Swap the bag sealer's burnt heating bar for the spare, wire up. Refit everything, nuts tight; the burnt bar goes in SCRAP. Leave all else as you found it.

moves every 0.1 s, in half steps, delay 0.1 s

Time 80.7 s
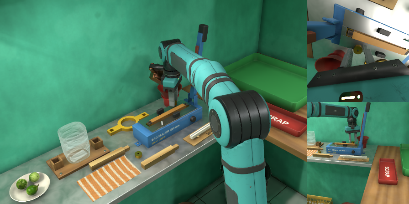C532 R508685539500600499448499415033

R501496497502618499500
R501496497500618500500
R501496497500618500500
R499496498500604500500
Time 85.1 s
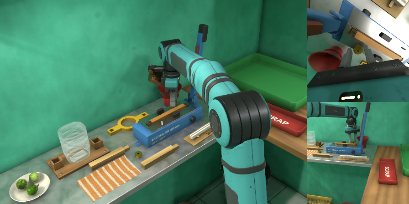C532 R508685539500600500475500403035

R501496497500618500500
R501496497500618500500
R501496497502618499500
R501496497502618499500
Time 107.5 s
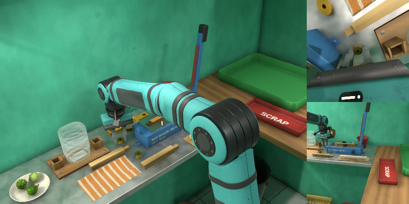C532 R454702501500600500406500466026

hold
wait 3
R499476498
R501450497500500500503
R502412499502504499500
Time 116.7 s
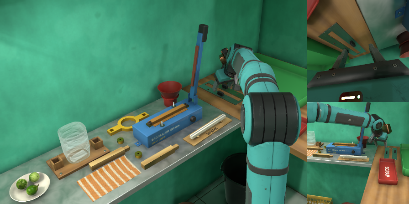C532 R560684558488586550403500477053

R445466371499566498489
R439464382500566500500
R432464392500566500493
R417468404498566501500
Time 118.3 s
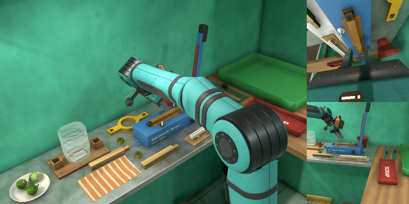C532 R498677519541586532439500579032

R499498498
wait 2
R504502500
R507510502
R511518506
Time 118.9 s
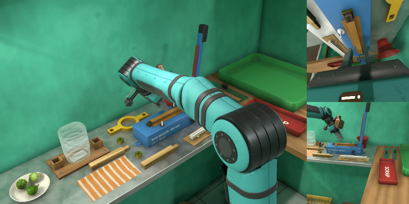C532 R498678519540586531439500579032

R514524508
R516528509
R516528509
R514524508
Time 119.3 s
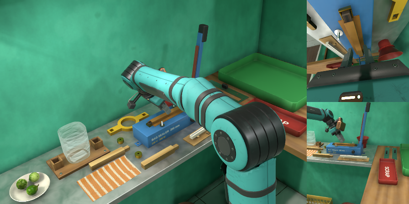C532 R500683521540586531439500579032

R510518505
R507510502
R504504500
hold
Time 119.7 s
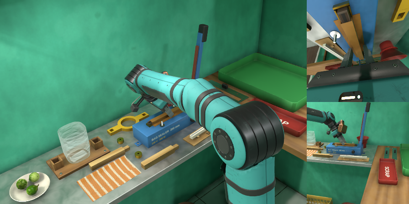C532 R502687523540586531439500579032

hold
R501498497500500500497
R501498497500500500497
R501498497500500500497
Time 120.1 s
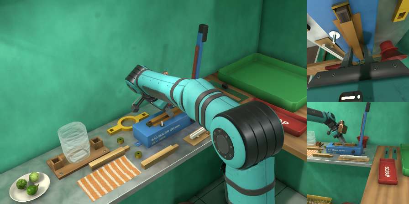C532 R502687523540586531439500579029

hold
R499498498500500500497
hold
R501496497500500500497
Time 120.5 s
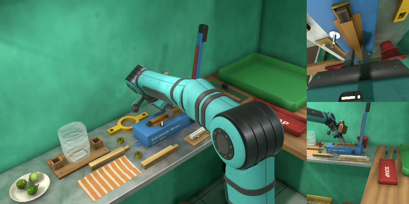C532 R502687523540586531439500579023

R501496497
R501496497502500499497
hold
R501498497500500500497
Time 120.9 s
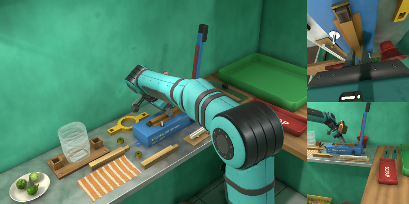C532 R502687523541586531439500579019

hold
R501498497500500500497
R501498497500500500497
R501498497500500500497
R499498498500500500497
R499498498500500500497
R501498497500500500497
R501492497
R501478497
R501458497500500500497
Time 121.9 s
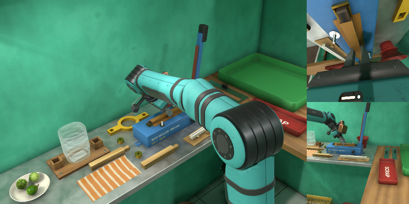C532 R502687523541586531439500579018

R505438496502498499497
R516428487500496500497
R547424471500488500497
R576436453500478500497
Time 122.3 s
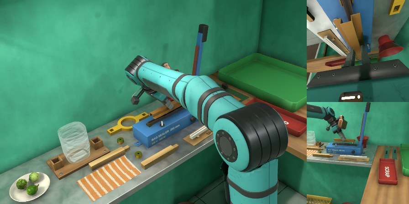C532 R505674521540586532436500577018

R603464440502470499497
R614492446502462499497
R621514470500452500497
R618524501500442500497
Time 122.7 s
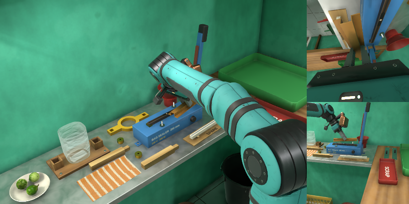C532 R526671513531586541420500560018

R605528538500436500500
R590526566502434499500
R575526587502434499500
R565524595502434499500
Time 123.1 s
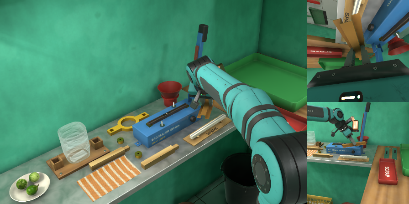C532 R542676521514586549404500527018

R555520601503434501500
R547518604501434502500
R539516609500432500500
R532518619502426499500
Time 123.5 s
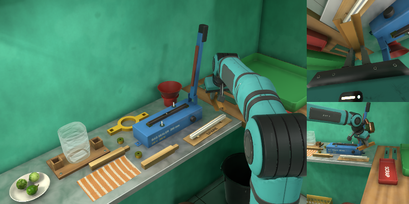C532 R552680540492586550401500484018

R523534613502428499500
R517560597503440501500
R510576565503458501500
R507578534503476501500
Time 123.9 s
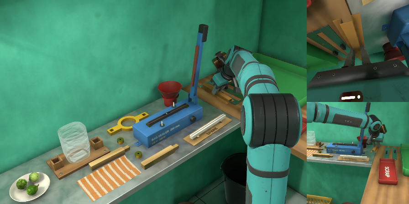C532 R556689561472586542416500445018

R503564512500488500500
R500548500500496500497
R499528498500500500497
R501512497500500500497
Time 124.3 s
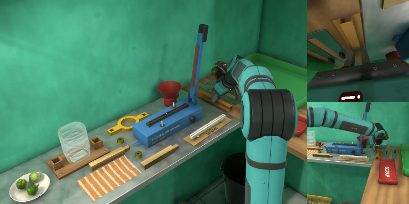C532 R556701564468586540421500439018

R501500497500500500514
hold
hold
hold
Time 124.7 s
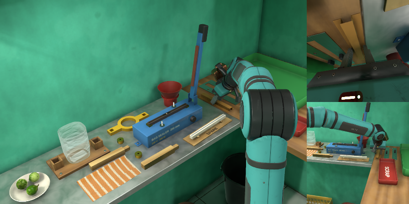C532 R556702564469586540421500439032

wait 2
R499478498
R500456496500502500500
R498424484500508500500
R495406465500516500500
R486410432502532499500
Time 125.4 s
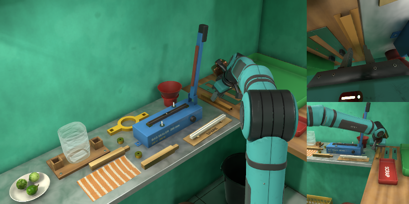C532 R556693562470586541419500441032

R479432403502546499500
R469454383500560500500
R459468381500566500497
R444472395500568500500
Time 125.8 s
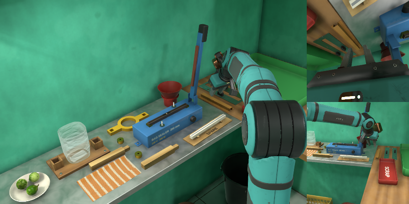C532 R552681545484586549405500469032

R433470412500566500500
R424466431500564500500
R414462446498562501500
R403464454500564500500
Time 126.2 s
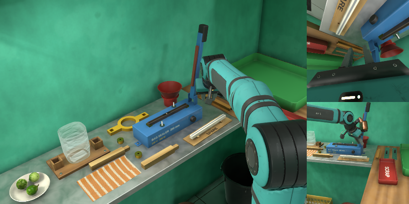C532 R539676529506586551401500511029

R390472461500568500500
R381484465500570500500
R378502473498568501500
R386514483498562501500
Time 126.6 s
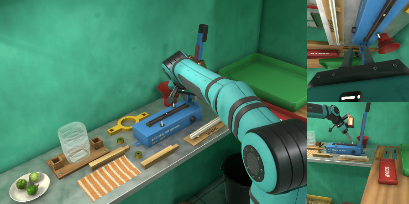C532 R518672522527586544414500551029

R401522488500552500500
R423522490500540500500
R448520493501528502500
R470516495499518503500
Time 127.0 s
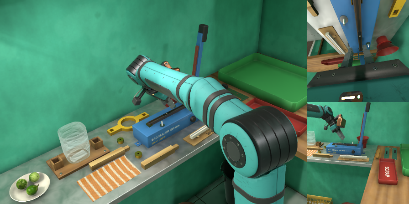C532 R500676519540585534435500576029

R486508497
R495502498
hold
hold
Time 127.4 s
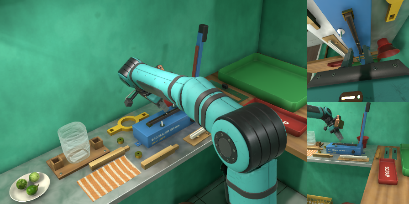C532 R498678519541586531439500579029

R504504500
R508512503
R511520506
R514526509
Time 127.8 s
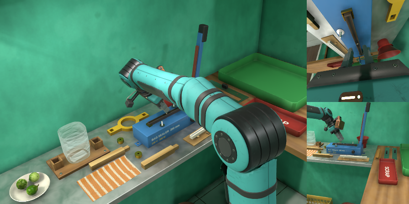C532 R498679520540586531439500579029

R516528509
R516528509
R513522506
R510516505
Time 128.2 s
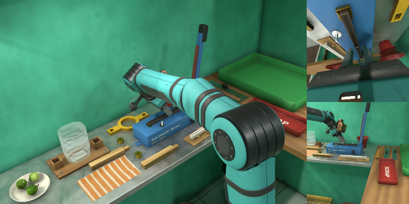C532 R501685522540586531439500579029

R505508502
R503504501
hold
R501498497500500500479
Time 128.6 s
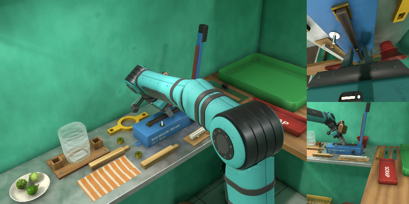C532 R502687523540586531439500579029

hold
R501498497
hold
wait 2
R501482497
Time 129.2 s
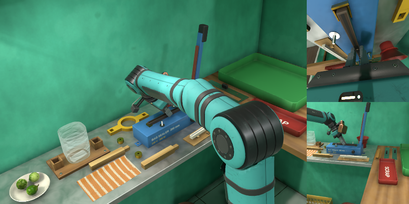C532 R502687523540586531439500579013

R501464497
R503442497500498500500
R505426491500496500500
R519412477500488500500
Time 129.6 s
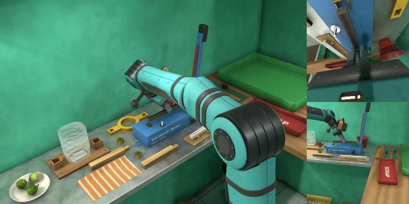C532 R502679523540586531438500578013

R538408459502476499500
R567444441502462499500
R590488434502450499500
R611522454500446500500
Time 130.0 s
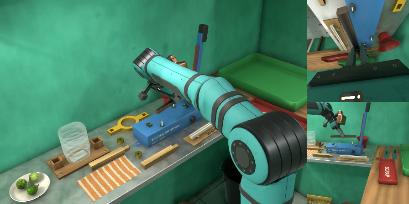C532 R511668515534586538425500567013

R623530480500444500500
R627530506500448500500
R628526520500450500500
R628522529502452499500
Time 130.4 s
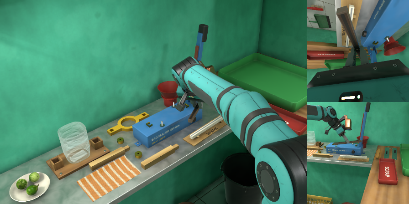C532 R534674513518586547407500536013

R628520536502454499500
R629520538502454499500
R629522538500454500500
R629522533502452499500
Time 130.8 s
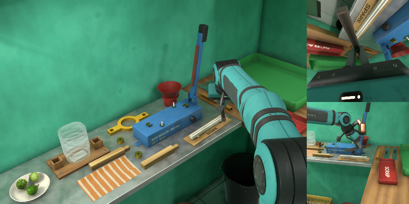C532 R560679521501586551400499503013

R628524531502450499500
R628524525501448497500
R628528520501446497500
R627530510500444500500
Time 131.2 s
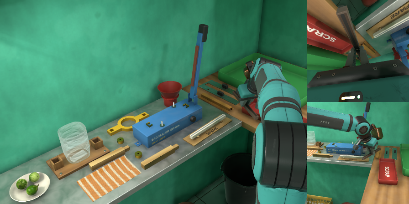C532 R581683526486586549403500474013

R621530502500444500500
R606528497500450500500
R588524495502458499500
R564518494502470499500
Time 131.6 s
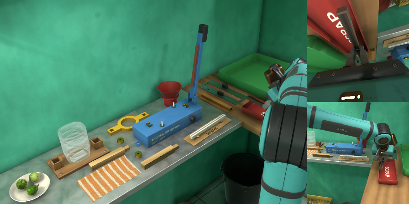C532 R605690528469586541420500441013

R543514494499478498500
R520506496
hold
R501496497
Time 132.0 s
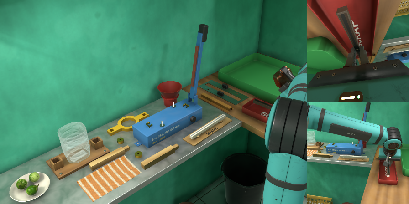C532 R610692527466586538426500433013

hold
hold
R501510497
R501522497
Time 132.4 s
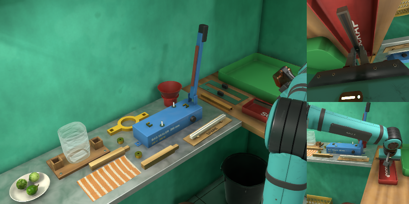C532 R610692527466586538426500433013

R499532498
R499534498
R499530498
R501526497
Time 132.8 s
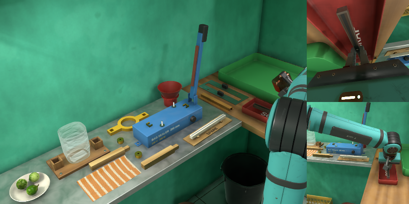C532 R610699527466586538426500433013

hold
R501504497500500500514
hold
hold
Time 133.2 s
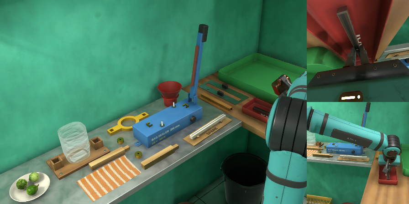C532 R610701527466586538426500433027

hold
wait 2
R501478497
R499454496
R485424495502510499500
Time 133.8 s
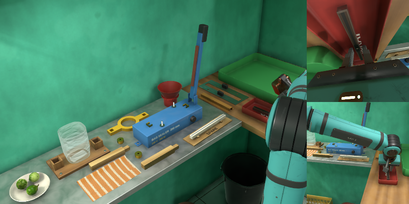C532 R610698527466586538426500433027

R465410492500522500503
R428422485500544500500
R399450479500562500500
R384476477502570499500
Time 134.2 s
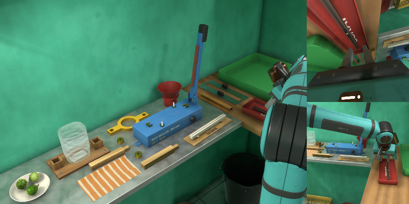C532 R599685525476586544412500453030

R390490477502568499500
R399498477500564500500
R405498477501562502503
R405498477501560502504
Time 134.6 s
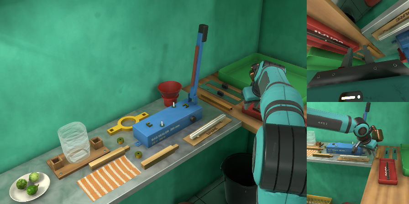C532 R579684521498586550400501494033

R407496476501558502500
R407498476500558500500
R409498476500558500500
R404500475500560500500
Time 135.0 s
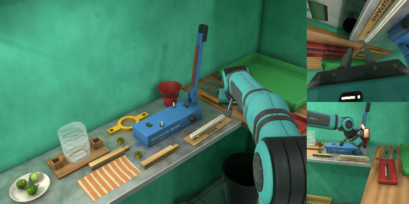C532 R561684517516586548405501531034

R401500472499562503500
R401502472499562503503
R410506473501558502500
R427512477500546500500
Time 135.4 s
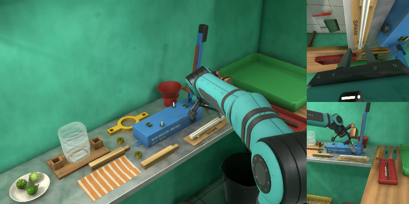C532 R543685512533586538424500565037

R450516483498532501500
R474516489498518501500
hold
R499500496
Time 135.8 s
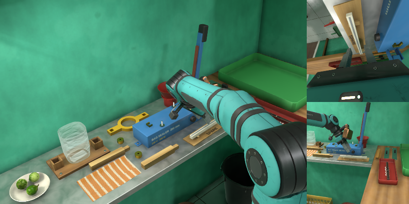C532 R536688510539586533435500576037

hold
hold
hold
R504506500501500502492
R508514503
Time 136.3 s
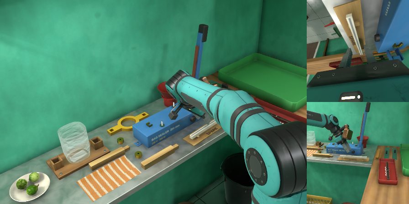C532 R536688510538587533435500576034

R514524508
R515530511
R518532512
R517532510
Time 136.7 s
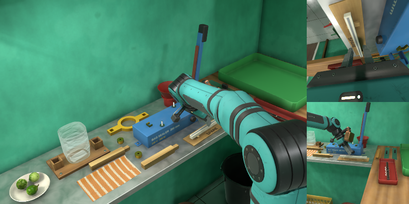C532 R538693512538587533435500576029

R514526508
R510518505
R506510504
R504506500
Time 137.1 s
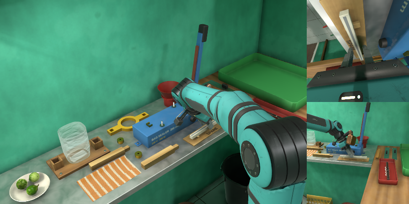C532 R541698514538587533435500576029

hold
hold
hold
R502498499500500500479
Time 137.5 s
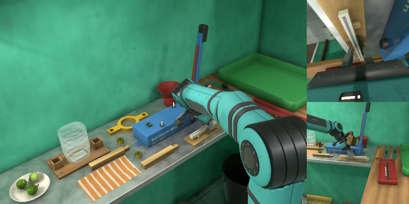C532 R541699514538587533435500576029

hold
hold
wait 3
R499480498
R497460497
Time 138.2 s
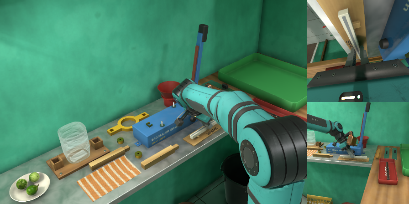C532 R541699514538587533435500576013

R485432495
R465418492
R430422485500502500500
R396436476500504500500
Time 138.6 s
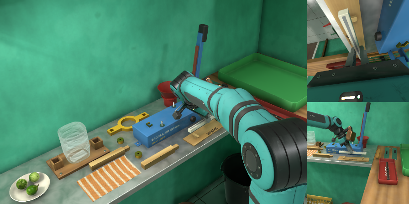C532 R537687513538587533435500576013

R379450466500504500500
R378454464500504500500
R388454495500504500500
R402460536
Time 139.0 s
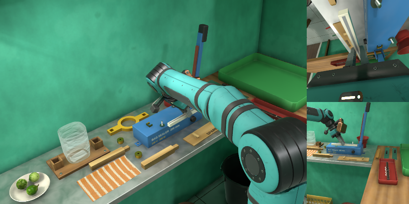C532 R518678508539586532437500578013

R429486571498504501500
R454514580
R478536558
R491544527
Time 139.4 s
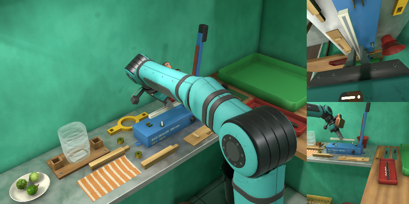C532 R502676520540587530439501579013

R498540505
R501530497
R499516498
R501506497
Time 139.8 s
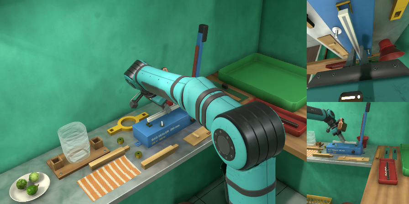C532 R501683522540587530439500579013

hold
hold
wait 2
R499500498
R499502498
